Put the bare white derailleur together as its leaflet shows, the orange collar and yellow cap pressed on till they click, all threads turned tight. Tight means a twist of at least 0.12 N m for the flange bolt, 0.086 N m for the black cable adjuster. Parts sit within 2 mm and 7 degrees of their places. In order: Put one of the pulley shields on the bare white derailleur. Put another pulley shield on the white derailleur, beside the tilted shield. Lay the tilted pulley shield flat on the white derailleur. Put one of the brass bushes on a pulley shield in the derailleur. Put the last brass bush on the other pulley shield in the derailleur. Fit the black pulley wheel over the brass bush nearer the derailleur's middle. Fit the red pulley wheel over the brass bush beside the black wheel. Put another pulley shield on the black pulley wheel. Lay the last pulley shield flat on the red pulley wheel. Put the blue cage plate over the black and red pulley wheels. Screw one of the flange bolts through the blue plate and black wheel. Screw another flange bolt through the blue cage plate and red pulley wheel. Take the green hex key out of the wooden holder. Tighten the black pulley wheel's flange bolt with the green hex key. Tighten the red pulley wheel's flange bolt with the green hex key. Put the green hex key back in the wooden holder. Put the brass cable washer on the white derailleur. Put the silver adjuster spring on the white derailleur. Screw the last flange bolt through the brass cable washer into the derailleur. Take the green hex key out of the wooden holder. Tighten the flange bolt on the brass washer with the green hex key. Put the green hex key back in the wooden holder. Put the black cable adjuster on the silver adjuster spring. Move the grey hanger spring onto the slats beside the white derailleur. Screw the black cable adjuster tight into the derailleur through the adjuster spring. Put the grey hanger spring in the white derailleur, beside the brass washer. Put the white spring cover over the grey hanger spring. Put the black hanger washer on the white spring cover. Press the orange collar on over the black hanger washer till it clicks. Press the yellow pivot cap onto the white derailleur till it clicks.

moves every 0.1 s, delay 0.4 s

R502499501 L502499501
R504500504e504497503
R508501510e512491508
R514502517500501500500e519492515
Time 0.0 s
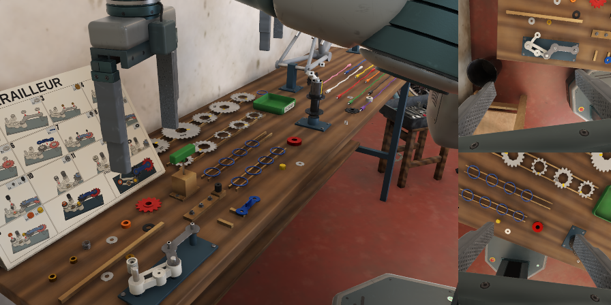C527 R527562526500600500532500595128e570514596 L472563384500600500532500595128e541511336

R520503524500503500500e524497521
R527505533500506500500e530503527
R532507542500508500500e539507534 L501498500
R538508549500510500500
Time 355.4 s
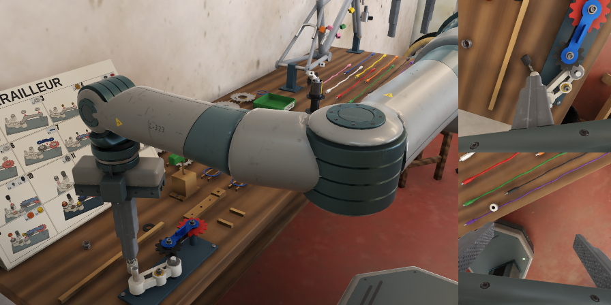C527 R651578624500600500593500537128e729546623 L458619394500600500597500474000e533550352

L501499500500567500500
L501499499500566500500
L501499500500566500500
L501499500500555500500
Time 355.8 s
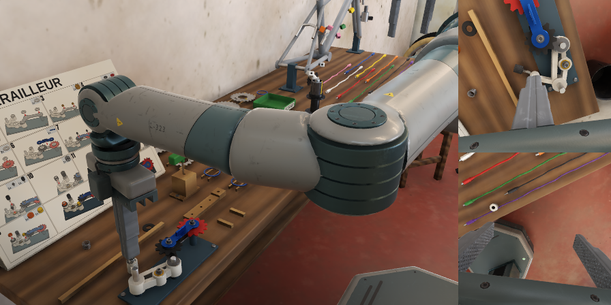C527 R651578624500600500593500537128e729546623 L458619394500600500561500421000e532550352

L501499500500535500500
hold
hold
hold
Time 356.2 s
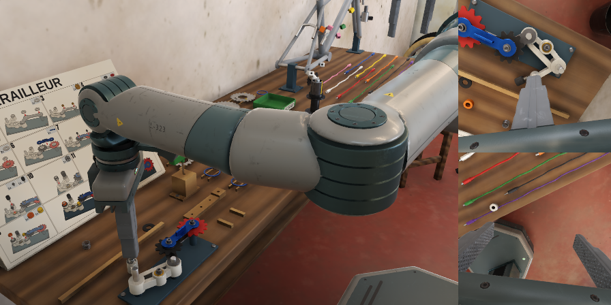C527 R652578624500600500593500537128e729546623 L458619394500600500490500401000e532550352

hold
L501499500500500500510
L501499500500500500509
hold
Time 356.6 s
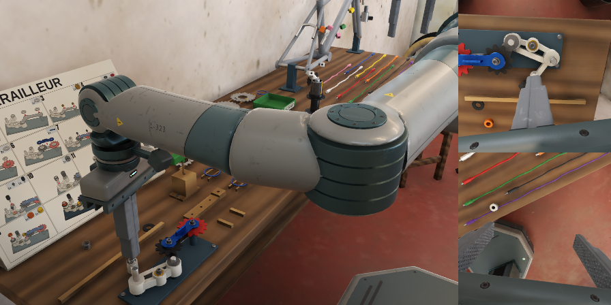C527 R652578624500600500593500537128e729546623 L458619394500600500460500408000e532551353

hold
hold
hold
L501498499
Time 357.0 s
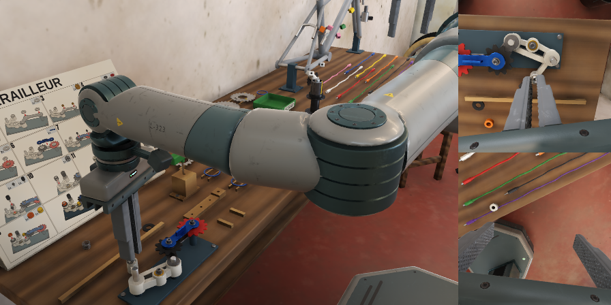C527 R652578624500600500593500537128e729546623 L458619394500600500460500408008e532551353

L501492499
L500486500500497500500
L497482503500481501500
L493482506500463500500e491506508
L487486511500447500500e487513514
L483491514500440500516e483519519
L480497517500437500500
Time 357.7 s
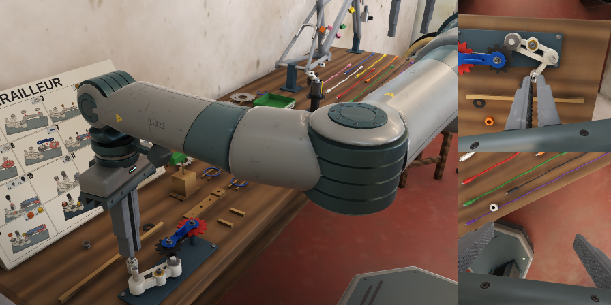C527 R652578624500600500593500537128e729546623 L458617394500600500462500408008e532550353

L479501517500437501500
L479503517500437501500
L479504517500437501500
L480505517500436500500
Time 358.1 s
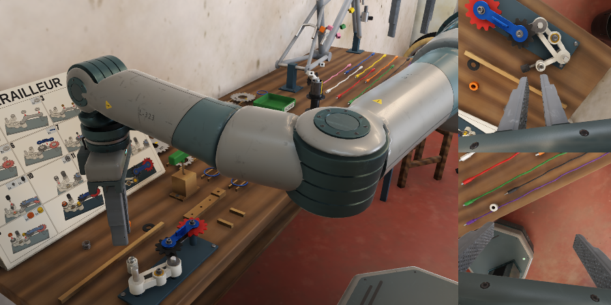C527 R651578624500600500593500537128e729546623 L453613398500600500527500404024e527556358

L480506517500436500500
L480507516499436500500
L480507516499437500500
L480508516500437500500
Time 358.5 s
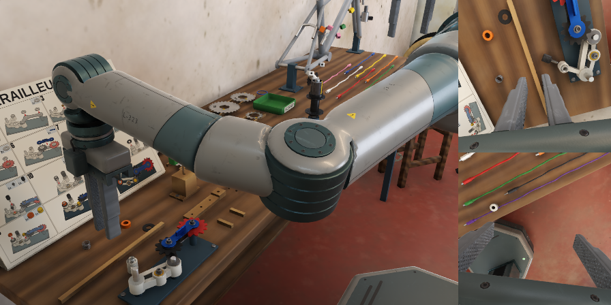C527 R652578624500600500593500537128e729546623 L446614403500600500578501438024e522561364

L481509516500437501500
L482511516500436501500
L484514514499439500500
L488516510500452500500
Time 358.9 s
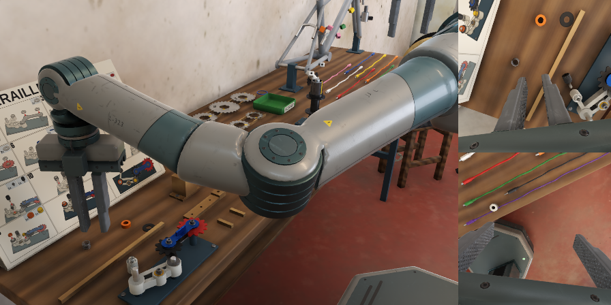C527 R651578624500600500593500537128e729546623 L439616408500600500600500506024e516567374

L493516506500468500500
L498511502500483501500
hold
hold
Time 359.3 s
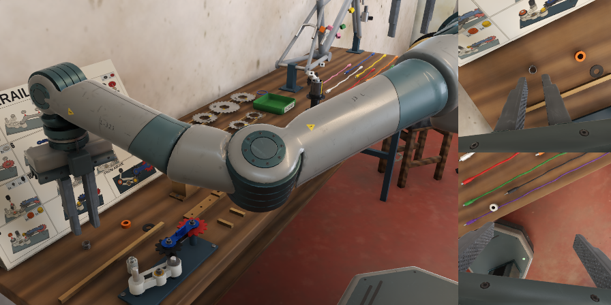C527 R652578624500600500593500537128e729546623 L433621413500600500572500570024e511571383

hold
hold
Le498494499
Le499488495
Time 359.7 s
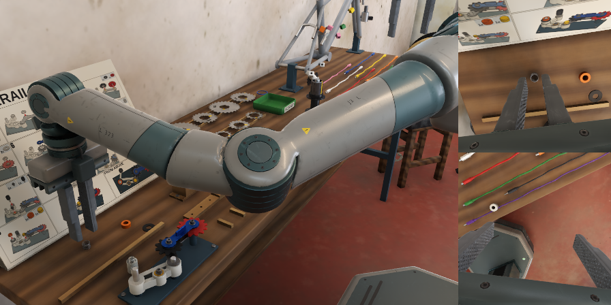C527 R652578624500600500593500537128e729546623 L432624414500600500555500583024e510574386

Le498482493
Le498479492
Le498480493
Le498481494
Le498482495
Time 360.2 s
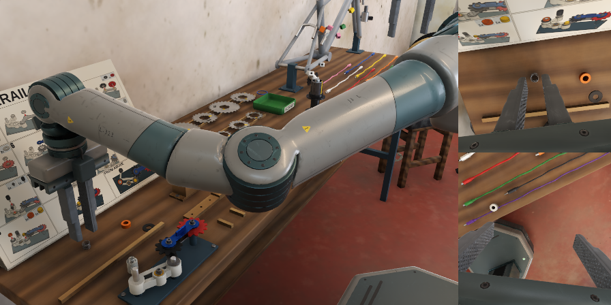C527 R651578624500600500593500537128e729546623 L432624414500600500556500583024e510572385

Le498482496
Le498482497
Le498480497
Le498482498
